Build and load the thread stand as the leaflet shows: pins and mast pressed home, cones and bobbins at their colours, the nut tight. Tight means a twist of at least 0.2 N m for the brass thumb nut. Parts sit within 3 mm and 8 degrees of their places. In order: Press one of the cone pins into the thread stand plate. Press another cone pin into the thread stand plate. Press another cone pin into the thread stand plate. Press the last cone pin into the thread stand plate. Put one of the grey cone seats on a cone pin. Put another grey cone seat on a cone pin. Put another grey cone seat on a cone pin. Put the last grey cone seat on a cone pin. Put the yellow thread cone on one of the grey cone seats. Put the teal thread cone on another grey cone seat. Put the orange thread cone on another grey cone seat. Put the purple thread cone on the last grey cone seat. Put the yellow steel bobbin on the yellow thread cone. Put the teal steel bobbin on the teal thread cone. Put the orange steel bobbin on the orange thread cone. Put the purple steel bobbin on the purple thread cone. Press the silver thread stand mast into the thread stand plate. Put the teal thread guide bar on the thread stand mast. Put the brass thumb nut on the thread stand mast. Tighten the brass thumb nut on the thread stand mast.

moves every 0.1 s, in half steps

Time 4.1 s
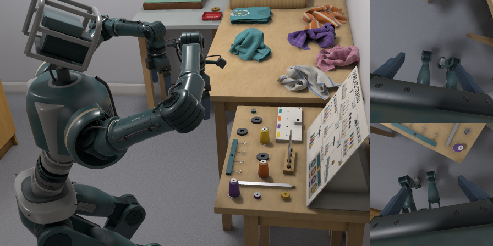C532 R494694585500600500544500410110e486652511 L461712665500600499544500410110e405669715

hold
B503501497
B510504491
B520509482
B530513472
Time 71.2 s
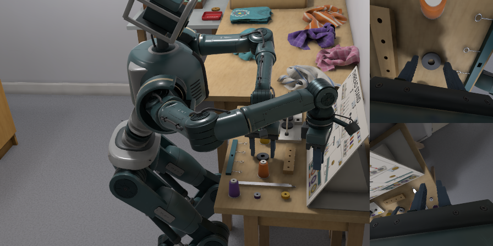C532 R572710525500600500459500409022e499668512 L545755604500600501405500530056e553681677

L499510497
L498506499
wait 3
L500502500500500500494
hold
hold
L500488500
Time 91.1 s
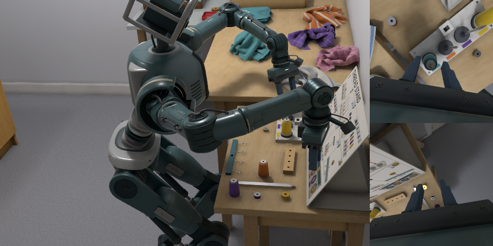C532 R570711529500600500456500410040e497668511 L578738674515595474412501452046e530680752

R467530566500514500500 L506432522503500502500
R458542577502516501500 L512438551509500505500
R454544584502516501500 L519452580514500508500
R455546587500516500500 L521468597517500510500
R455546587500518500500 L522478602517500510500
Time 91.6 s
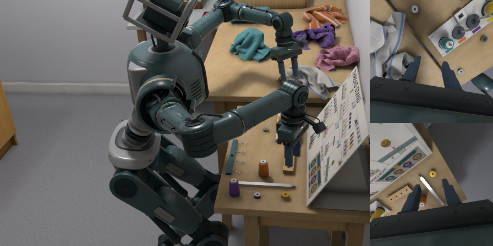C532 R559723550501600499444500417046e495670510 L582725692509598484412500452046e526676755

R455546587502518501500e511498504 L522482602517500510500
R454546584502518501500e519490511 L522482602517500510500
R455546583502516501500e525494512 L521484593518498508500
R457544579502516501500e534496517 L517486579515498506500
R461542572501514503500 L513490558510500506500
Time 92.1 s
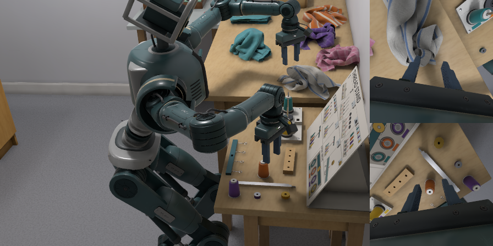C532 R548734571500600500433500426046e501669512 L587721714502600496412500452046e523675757

R467538562500512500500 L508494539507500504500
R477532544500510500500 L504498516
R488522525 L502498504503500499500
R494512510502502501500 L500500500
R498504503
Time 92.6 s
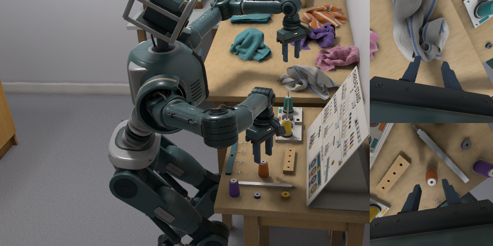C532 R543741581500600500428500431046e508669516 L588720719500600500412500452046e523674757

hold
hold
R502518497
R503536495
R502542497
R501536498500500500479
